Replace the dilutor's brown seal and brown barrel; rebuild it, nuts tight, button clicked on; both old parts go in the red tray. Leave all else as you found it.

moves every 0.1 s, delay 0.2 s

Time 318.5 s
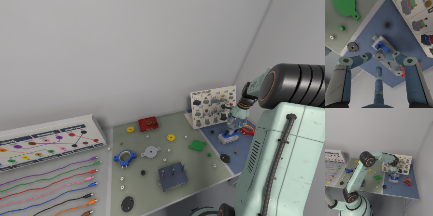C540 R612630363500600500585500553038t500473647i524513647m477513647e572528297

R500511501
R500512501t500505500i495497500m505497500
R500510501t500505500i495497500m505498500
R499506500t500505500i495497500m505498500
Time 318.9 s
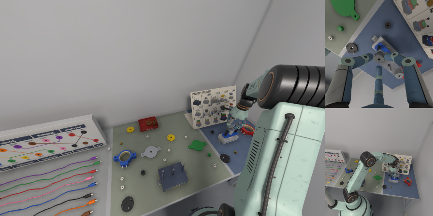C540 R612632363500600500585500553030t500477647i520511647m480511647e572529298

Rt500505500i495497500m505497500
Rt500505500i499500500m500499500
Rt500503498i494497497m505497497
Rt500509495i486492492m513492492
Rt500514492i479488487m521488488
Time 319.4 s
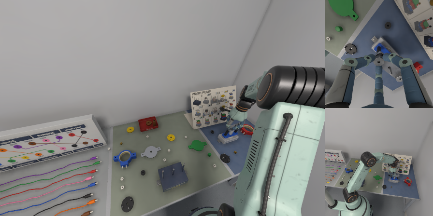C540 R612635364500600500585500553022t500482647i517510647m483510647e572530299

Rt500515492i479487487m521487487
Rm520488488
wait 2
R500499499500503499500t500516492i478487486m521487487
R501499499500507499500
R501499499500515500500m522486486
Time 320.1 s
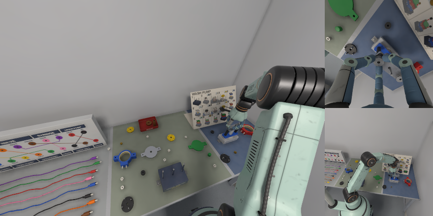C540 R612635363500600500585500553019t500483646i515509646m485510646e572530299

R501499499500523500500m521486486
R500499500500526500500
R500499500500527500500t500517491i475490485m517484487
R500499500500527500500
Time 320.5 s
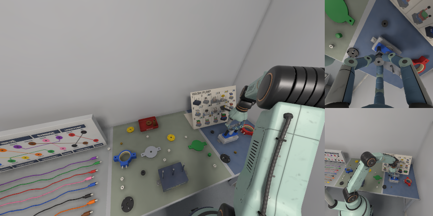C540 R612635363500600500594500534019t500483646i517507646m488511646e572530298

R500499501500526500500i474492485m515481488
R500499501500519500500
R500499500500513499500
R500499500500510499500i473493485m515480487
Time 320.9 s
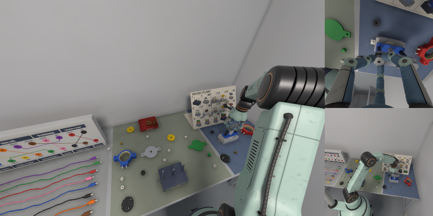C540 R612635363500600500600500495019t500483646i517505646m488512645e573530299

R500500500500498500500
Ri473494485m514479487
hold
hold
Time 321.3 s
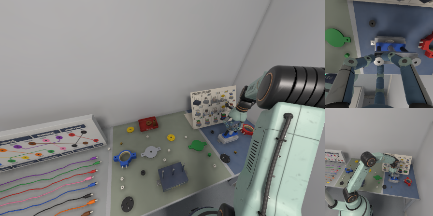C540 R612635363500600500599500485019t500483646i517506646m488511646e573530298

hold
Rt500513494i481494490m511485492
Rt500504498i494499498m503495498
Rt500499500i501501500m499501500
Rt500497500i502502500m497501500
Rt500496500i503503500m496502500
hold
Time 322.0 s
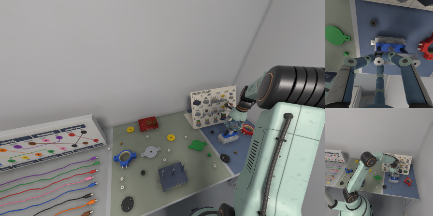C540 R612635363500600500599500487022t500481646i519507647m487513646e573530298

Ri502502500m497501500
Rt500499500i501502500m497500500
Rt500499500i500502500m497499500
Ri500502500m497499500
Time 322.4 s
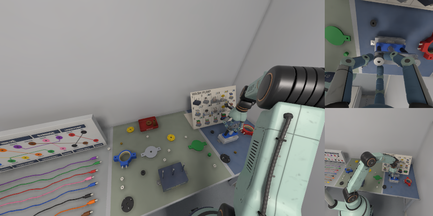C540 R612635363500600500599500487030t500477646i521510647m482513646e573530298

hold
Ri500501500
hold
R500497500m499499501
R500487500
R499478499500498500500t500499500m500499500
R494480495500489501500
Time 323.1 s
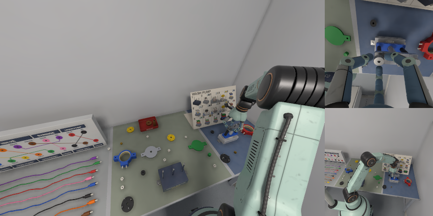C540 R612634363500600500599500487032t500477646i521512647m480513646e572530298

R488487490500479501500
R478501482500469500500
R470513476500460500500
R468522473500455500500
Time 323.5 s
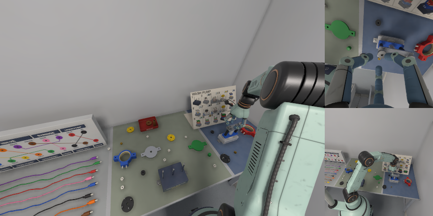C540 R609627361499600500600501503032t500476646i521512647m480512646e570526294

R468526473500453500500
R469529474500452501500
R470531475499452501500
R471533476499452500500
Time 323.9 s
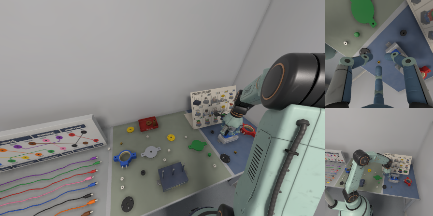C540 R596635350500600501578499562032t500476646i521512647m480512646e563521288

R472534477500452500500
R476535480500455501500
R481534484500459501500
R488529490500469501500
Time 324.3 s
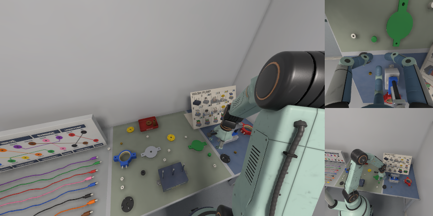C540 R583649339500600500517500599032t500476646i521512647m480512646e560521288

R495520495500482501500
R498510498500492500500
R500503500
hold
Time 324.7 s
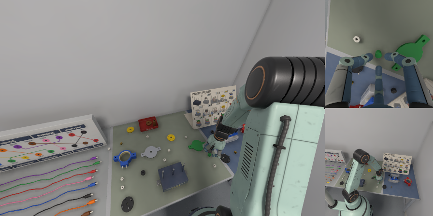C540 R578662334500600500471500596032t500476646i521512647m480512646e560524294

R500500500
R500501500t500504500i495498500m504498500
R500507500
R500513500t500504500i495497500
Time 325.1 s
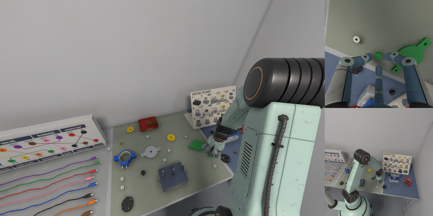C540 R578663334500600500470500595031t500476646i520511647m480511646e560525295

R500514500t500504500i495497499m504498500
R500511499t500504500i495497499m504498500
R500506499t500504500i495497500m504498500
Rt500504500m504498500
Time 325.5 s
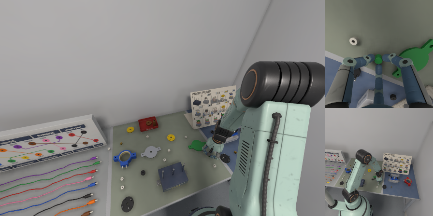C540 R578668334500600500470500595020t500481646i515509647m484509646e561527299

Rt500501499i498499499m502499499
Rt500504497i494497496m506496496
Rt500507496i490494494m510494494
Ri490494494m510494494
hold
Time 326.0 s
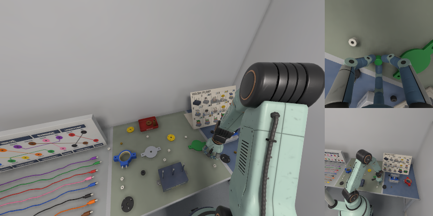C540 R578669334500600500470500595015t500483646i512507646m487508646e561528300

Rt500507497i491495495
hold
hold
R502487501
R504473503
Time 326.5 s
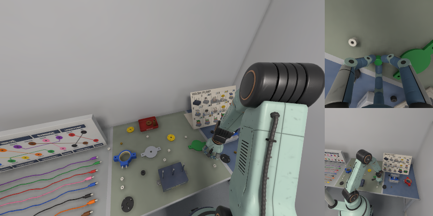C540 R578669334500600500470500595015t500483646i512507646m487507646e562528300

R511464508
R518460514
R525460519
R528463521
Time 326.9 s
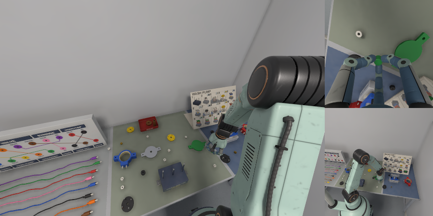C540 R582654338500600500470500595015t500483646i512507646m487507646e560522291

R530465522
R531467523500499500500
R533468525
R534470526
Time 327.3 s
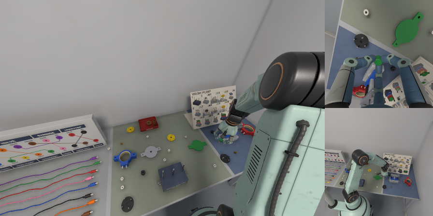C540 R593640346500600500469500595014t500483646i512507646m487507646e562521288

R534472526
R535473526
R535477526
R533481525
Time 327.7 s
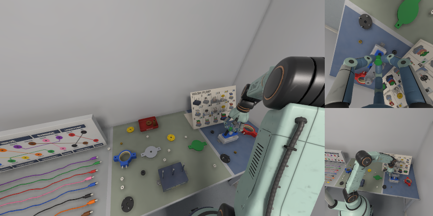C540 R610626358499600500469500595014t500483646i512507646m487507646e569525292

R525490519
R518498513
R509501506
hold
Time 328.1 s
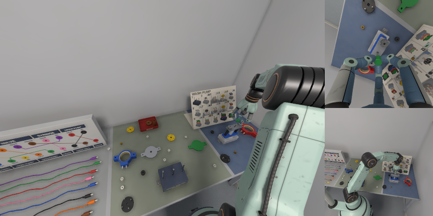C540 R621620367499600500469500595014t500483646i512507646m487507646e576531298

R499500500
hold
Ri491494495m508494496
hold
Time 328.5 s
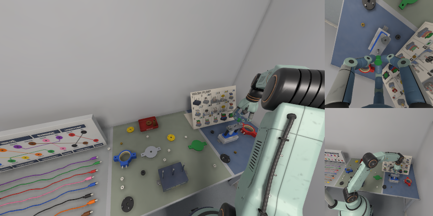C540 R622621367500600500469500595014t500483646i512507646m487507646e576531299

R500504500
R500511500
R501515500
R501514500
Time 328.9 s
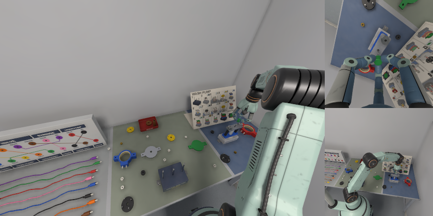C540 R622623367500600500469500595015t500483646i512507646m486507646e577532299

R500510500
hold
hold
hold
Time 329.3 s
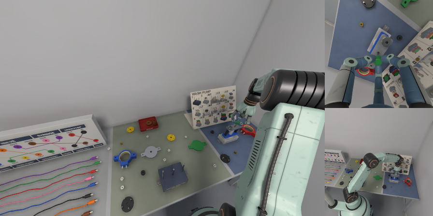C540 R622627367500600500469500595015t500483646i512507646m486507646e577533300

hold
R501501500
R500503500
R500504500
R500505500
R500505500
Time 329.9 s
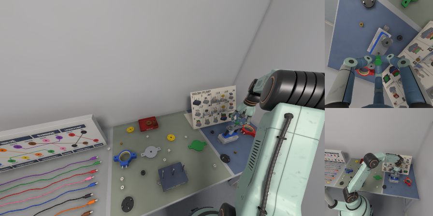C540 R622628367500600500469500595015t500483646i512507646m486507646e577533300

R500505500
R500505500
R500504500
R500500500
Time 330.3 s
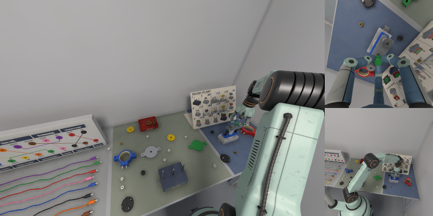C540 R622630367500600500469500595015t500483646i512507646m486507646e578534301

hold
hold
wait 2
Rm509495496
Rt500506498i493495496m507496497
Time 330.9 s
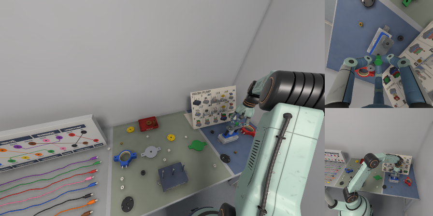C540 R622630367500600500469500595015t500483646i512506646m486507646e578534301

Rt500502499i497498499m503499499
R500500500t500499500i501500500m499500500
Rt500497500i503502500m497501500
Rt500497500m497501500
hold
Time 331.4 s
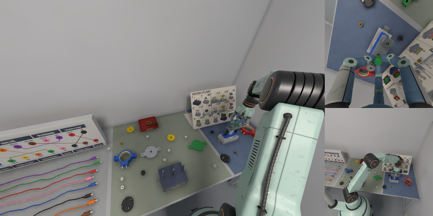C540 R622630367500600500469500595018t500482646i513507646m485508646e578534301

Ri503502500m498502500
Ri503502500
hold
Rt500499501i502501501
R500499500i501501501m499501501
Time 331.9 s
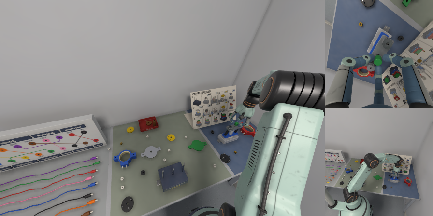C540 R622630367500600500469500595025t500480646i517510646m482510646e578534301

R500495499
R500490499m499501500
R501489499
R501491500
R500495500
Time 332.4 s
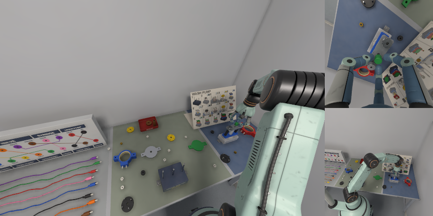C540 R622628367500600500469500595027t500479647i518511647m482511647e577533300

R500498500
hold
hold
Rt500506500i496497500m503498500
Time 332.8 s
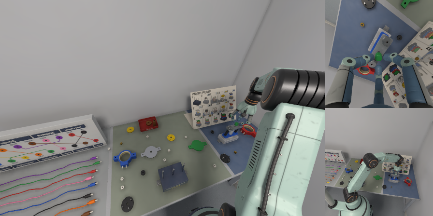C540 R622625367500600500469500595027t500479647i518511647m481511646e577532299

Ri495497500m504498500
Rt500506500
Rt500506500i495497500m504498501
Rt500506500i495497500m504498500
Rt500506500i495497500m504497500
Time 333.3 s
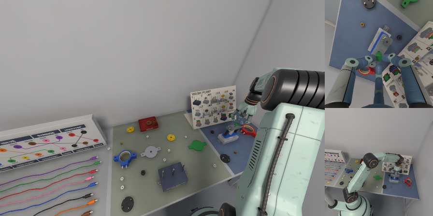C540 R622625367500600500469500595017t500485647i514508647m485509646e577532299

Rt500506500i495497500m505497500
Rt500506500i495497500m504497500
Ri495497500m505497500
Rt500503499i495497499m505497499
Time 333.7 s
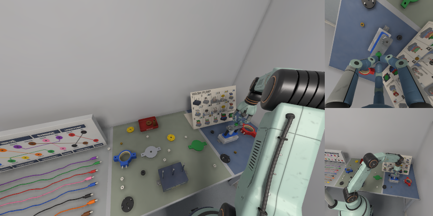C540 R622625367500600500469500595005t500492647i509505647m489506647e577532299

Rm505497500
Rt500505498i495497497m503498498
Rt500506497i493496496m505497497
hold
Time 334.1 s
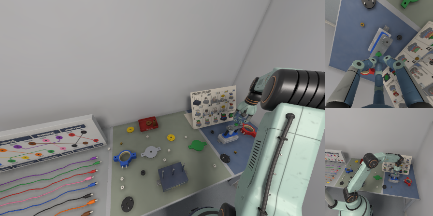C540 R622625367500600500469500595000t500494648i506504648m492504647e577532299

Rt500506497
hold
R500502500
R500504500t500505497
R500506500
R500506500i494496496
R500508500t500506497i493496496m506497496
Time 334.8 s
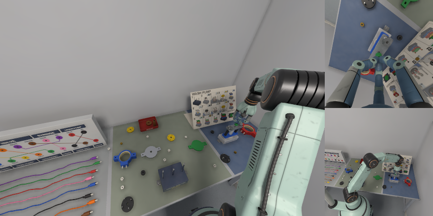C540 R622626367500600500469500595000t500494647i506504648m493504647e577532300

R500510500t500509495i489493493m510494494
R500512500t500511495i487492492m512493493
R500514500m511493493
R501501501
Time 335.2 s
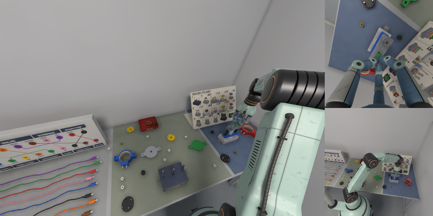C540 R622627367500600501469499595000t500494647i506504647m493504646e578533300

R501500501
hold
Ri487491492
hold
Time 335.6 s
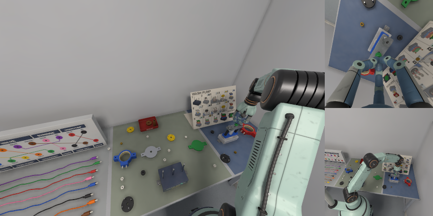C540 R622627367500600500469500595000t500495647i506505647m493504646e577533300

hold
R500489498t500508495i489492493m510494494
R501476494t500495499i501499498m498501498
R506468483t500480500i521510500m480511501
